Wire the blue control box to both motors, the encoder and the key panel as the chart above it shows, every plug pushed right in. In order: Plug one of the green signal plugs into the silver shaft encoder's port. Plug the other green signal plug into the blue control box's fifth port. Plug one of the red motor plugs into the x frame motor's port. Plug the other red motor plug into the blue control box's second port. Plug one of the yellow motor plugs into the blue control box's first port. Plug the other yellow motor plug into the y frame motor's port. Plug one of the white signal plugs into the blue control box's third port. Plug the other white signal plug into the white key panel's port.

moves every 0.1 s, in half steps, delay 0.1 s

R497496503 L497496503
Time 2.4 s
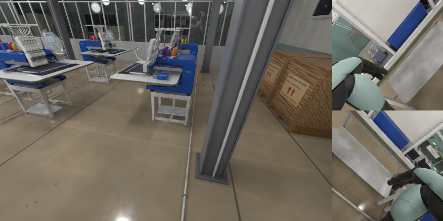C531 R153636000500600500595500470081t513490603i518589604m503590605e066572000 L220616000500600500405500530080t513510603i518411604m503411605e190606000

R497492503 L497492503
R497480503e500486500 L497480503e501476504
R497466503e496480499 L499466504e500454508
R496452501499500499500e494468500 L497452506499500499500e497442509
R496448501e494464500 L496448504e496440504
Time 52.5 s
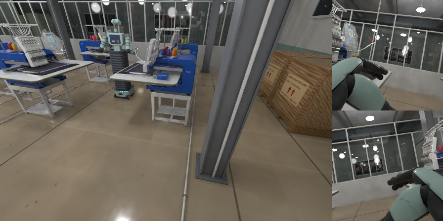C531 R320633999449535578566457562081t513490603i518589604m503590605e315611999 L205634999577535553537543418080t513510603i518411604m503410605e168611999

B551499500
B554499500
B557498499
B560498499
B561498499
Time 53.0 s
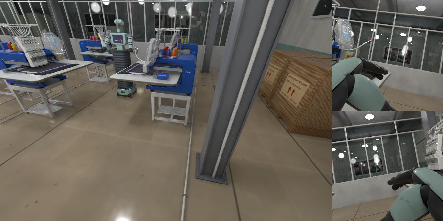C531 R327633999449535579566457562081t513490603i518589604m503590605e321611999 L212634999577535553537543418080t513510603i518411604m503410605e174611999

B564498499
B566498499
B568498499
B570498499
B571498499
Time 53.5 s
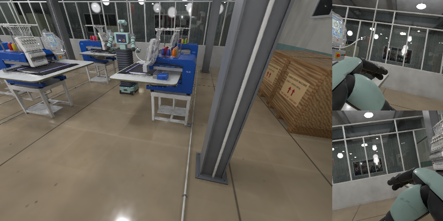C531 R336633999450535579566457562081t513490603i518589604m503590605e329611999 L221634999577535553537543418080t513510603i518411604m503410605e182611999

B572498499
B573498500
B574498500
B575498499
B575498499
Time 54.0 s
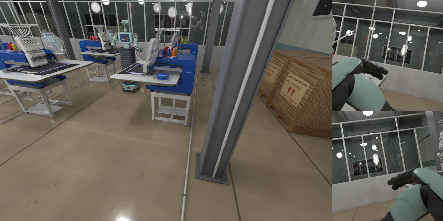C531 R345633999450536579566457562081t513490603i518589604m503590605e338611999 L230634999577535553536543417080t513510603i518411604m503410605e191611999

B575498499
B575498499
B574498499
B574498499
B574498499
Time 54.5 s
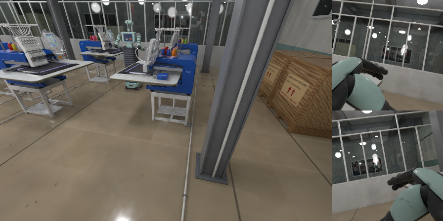C531 R355633999450536579566457561081t513490603i518589604m503590605e347611999 L240634999578535552536543417080t513510603i518411604m503410605e201611999

B573498499
B571498499
B569498499
B568498499
B566498499
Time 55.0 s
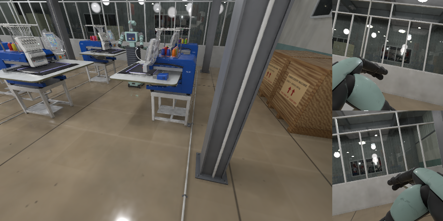C531 R365633999450536579567457561081t513490603i518589604m503590605e356611999 L250634999578535552536543417080t513510603i518411604m503410605e210611999

B564498499
B561498499
B559498499
B557498500
B554499500
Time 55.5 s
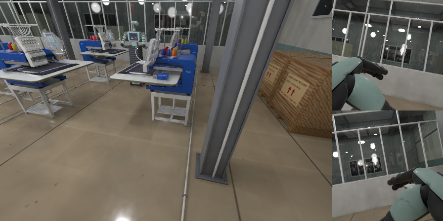C531 R372633999451536579567457561081t513490603i518589604m503590605e364611999 L258634999578535552535543417080t513510603i518411604m503410605e219611999

B551499499
B548499499
B544499500
B541499500
B537499499
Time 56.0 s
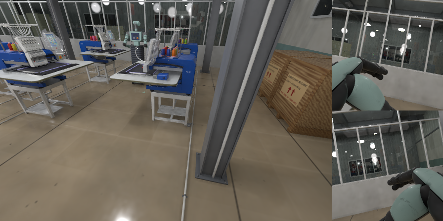C531 R380633999451536579567457561081t513490603i518589604m503590605e371611999 L265634999578535551535543417080t513510603i518411604m503410605e225611999

B534499499
B530499500
B526499500
B522499500
B519499500
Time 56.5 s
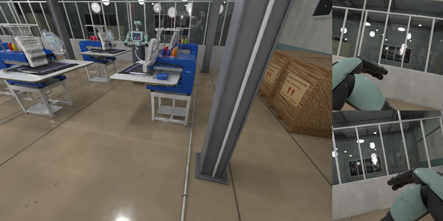C531 R384633999451536579567457561081t513490603i518589604m503590605e375611999 L270634999578535551535543417080t513510603i518411604m503410605e229611999

B515500499
B510500499
B506500500
hold
B503500500
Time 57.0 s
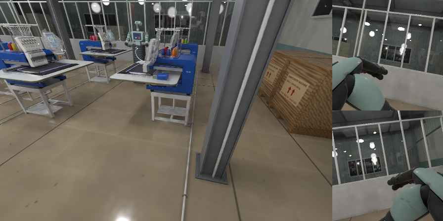C531 R386633999451536580567457561081t513490603i518589604m503590605e377611999 L272634999578535551535543417080t513510603i518411604m503410605e231611999

B506499500
B510499500
B514500500
B519500500
B523499500
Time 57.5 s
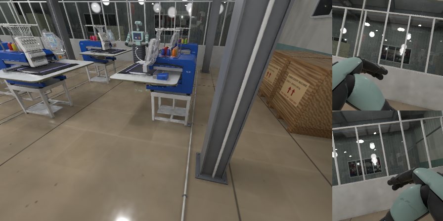C531 R387633999451535580567457560081t513490603i518589604m503590605e378611999 L273633999578535551535543417080t513510603i518411604m503410605e232611999

B526499499
B530499499
B535499500
B538499500
B541499499
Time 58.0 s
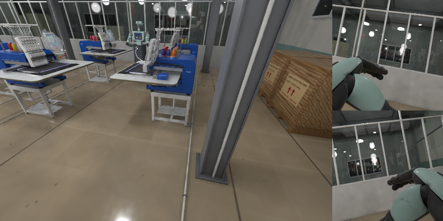C531 R391633999451535580567457560081t513490603i518589604m503590605e382611999 L277634999578535551535543417080t513510603i518411604m503410605e236611999

B545499499
B549499499
B552498499
B554498500
B557499500
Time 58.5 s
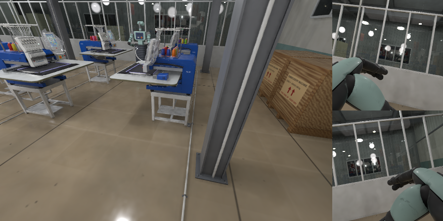C531 R398633999451536580567457560081t513490603i518589604m503590605e388611999 L283634999579535551535543417080t513510603i518411604m503410605e242611999

B560499499
B563498499
B565498499
B567498499
B568498499
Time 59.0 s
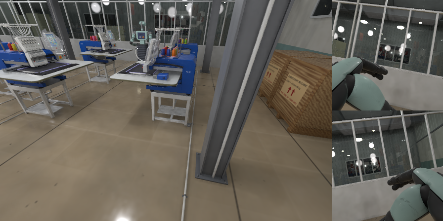C531 R406633999452535580568457560081t513490603i518589604m503590605e396611999 L292634999579535551535543417080t513510603i518411604m503410605e251611999

B570498499
B572498499
B573498499
B574498499
B575498499
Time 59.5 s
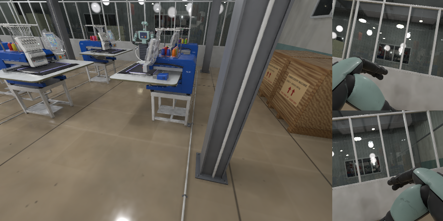C531 R416633999452535580568457560081t513490603i518589604m503590605e406611999 L302634999579535551534543417080t513510603i518411604m503410605e260611999

B575497499
B575497499
B575498499
B574498499
B574498499
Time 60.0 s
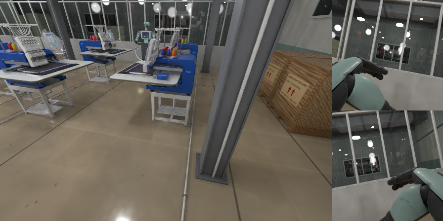C531 R427633999452536580568457559081t513490603i518589604m503590605e416611999 L313634999579535550534543416080t513510603i518411604m503410605e271611999

B574498499
B573498499
B572498499
B570498499
B568498499
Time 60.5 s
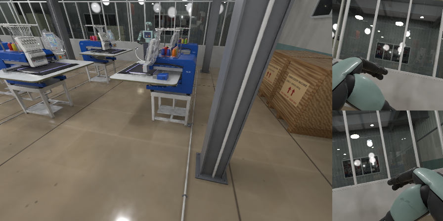C531 R438633999452536580568457559081t513490603i518589604m503590605e427611999 L324634999579535550534543416080t513510603i518411604m503410605e282611999

B567498499
B565498499
B563498499
B560498499
B557498499
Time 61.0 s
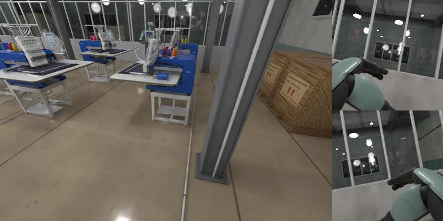C531 R448633999453536581568457559081t513490603i518589604m503590605e436611999 L334634999579535550533543416080t513510603i518411604m503410605e291611999

B554498499
B552499499
B549499499
B545499500
B542499500
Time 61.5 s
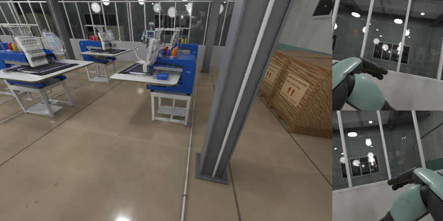C531 R456633999453536581569457559081t513490603i518589604m503590605e444611999 L342634999580535549533543416080t513510603i518411604m503410605e299611999

B539499499
B535499499
B531499500
B527499500
B523499500
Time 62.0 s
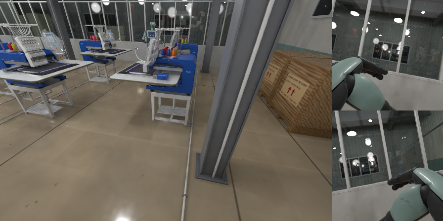C531 R462633999453536581569457559081t513490603i518589604m503590605e450611999 L348634999580535549533543416080t513510603i518411604m503410605e305611999

B519499500
B515500499
B511500499
B506500500
B503500500
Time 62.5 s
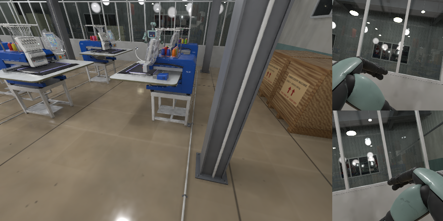C531 R465633999453536581569457559081t513490603i518589604m503590605e452611999 L351634999580535549533543416080t513510603i518411604m503410605e307611999

B503501497
B507502491
B512503484
B518504477
B524506470
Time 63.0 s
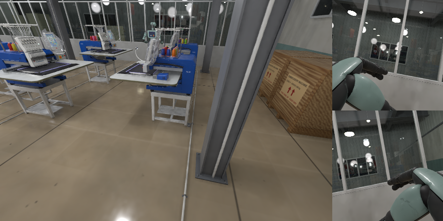C531 R466633999456535582570457556081t513490603i518589604m503590605e451611999 L353633999581535547530544415080t513510603i518411604m503410605e307611999

B529507464
B534508459
B538509453
B542510447
B547511441
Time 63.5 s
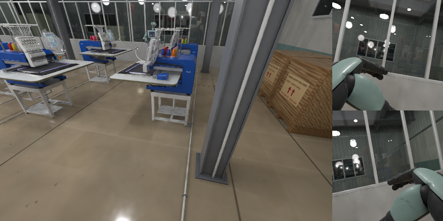C531 R474633999468536588578457546081t513490603i518589604m503590605e442611999 L367634999587535535518543412080t513510603i518411604m503410605e306611999

B551511437
B554511433
B557512429
B560513425
B563513422
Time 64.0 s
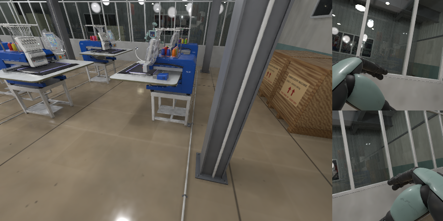C531 R487633999488536593586457528081t513490603i518589604m503590605e431611999 L393634999592535515498543410080t513510603i518411604m503410605e314611999

B565513421
B566513419
B567513417
B568513416
B568514416
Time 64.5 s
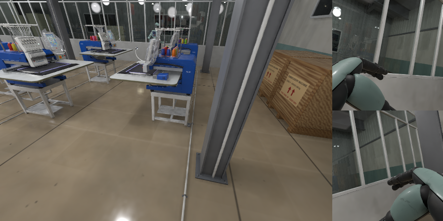C531 R509633999519536591590457498081t513490603i518589604m503590605e423611999 L444634999592535484469543415080t513510603i518411604m503410605e340611999

B567514417
B567513418
B566513419
B564513421
B561512424
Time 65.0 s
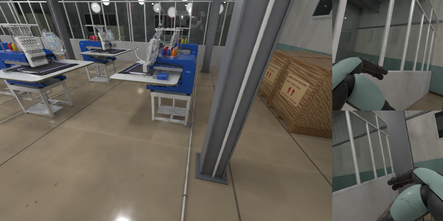C531 R531633999547536581585457470081t513490603i518589604m503590605e424611999 L499634999582535456444543429080t513510603i518411604m503410605e384611999

B559512427
B556512430
B553511434
B549510439
B545510444
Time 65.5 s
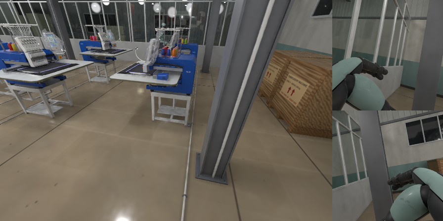C531 R547633999567536565574457448081t513490603i518589604m503590605e431611999 L548634999567535435427543448080t513510603i518411604m503410605e432611999

B541510449
B537509455
B532507461
B527506467
B521505473
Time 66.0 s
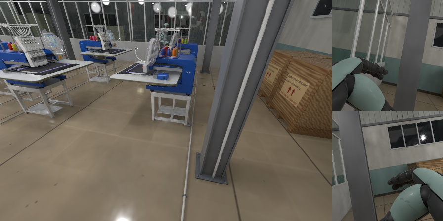C531 R557633999577536553564457436081t513490603i518589604m503590605e440611999 L578634999555535424419543461080t513510603i518411604m503410605e469611999

B516504480
B511503487
B505502493
hold
hold
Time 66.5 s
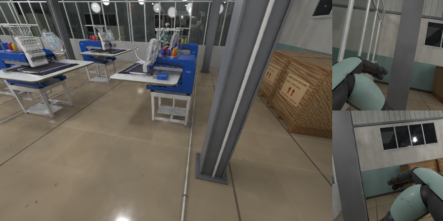C531 R561633999581536546558457431081t513490603i518589604m503590605e444611999 L591634999548535420416543468080t513510603i518411604m503410605e482611999

hold
hold
hold
hold
hold
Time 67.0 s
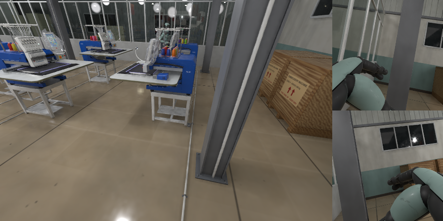C531 R560633999581535546558457431081t513490603i518589604m503590605e444611999 L590634999548535420416543468080t513510603i518411604m503410605e482611999

hold
hold
B500501498
B500504493
B501508486
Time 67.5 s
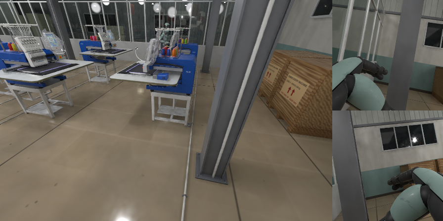C531 R560633999581535546558457431081t513490603i518589604m503590605e444611999 L590634999548535420416543468080t513510603i518411604m503410605e482611999

B502512479
B502517473
B503521466
B504524460
B504527454
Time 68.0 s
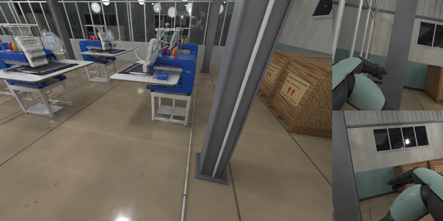C531 R556633999585535539551457426081t513490603i518589604m503590605e442611999 L596634999541535416413543476080t513510603i518411604m503410605e493611999

B504531448
B505534442
B506537437
B507540433
B508542429
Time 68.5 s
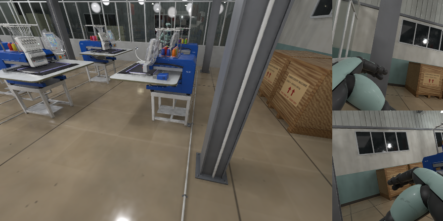C531 R548633999591535520535457417081t513490603i518589604m503590605e441611999 L610633999523535409410543494080t513510603i518411604m503410605e520611999

B508544426
B508546423
B508547420
B509548419
B509549417
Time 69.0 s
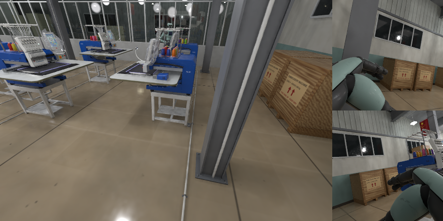C531 R540633999593536494510457410081t513490603i518589604m503590605e451611999 L628634999496535406412543520080t513510603i518411604m503410605e563611999

B509550416
B509549417
B509549417
B509548418
B509547420
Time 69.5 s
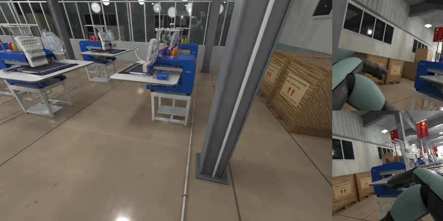C531 R536633999586536464481457412081t513490603i518589604m503590605e475611999 L644634999467535412423543546080t513510603i518411604m503410605e613611999

B508546422
B508545425
B507543428
B507540432
B507538436
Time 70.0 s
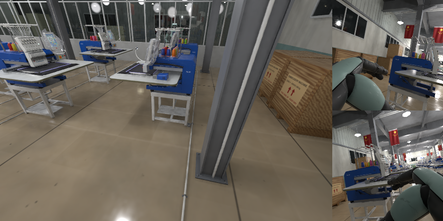C531 R537633999574536443459457420081t513490603i518589604m503590605e507611999 L653634999445535424438543565080t513510603i518411604m503410605e656611999

B506535441
B505532446
B504528452
B503525458
B503521464
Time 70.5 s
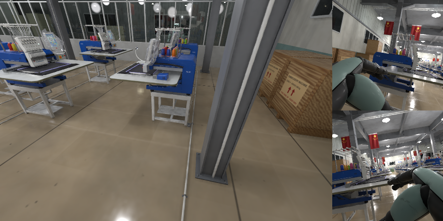C531 R541633999558536427440457432081t513490603i518589604m503590605e536611999 L658634999428535440456543579080t513510603i518411604m503410605e685611999

B503518470
B502514477
B501510484
B500505491
B500502497
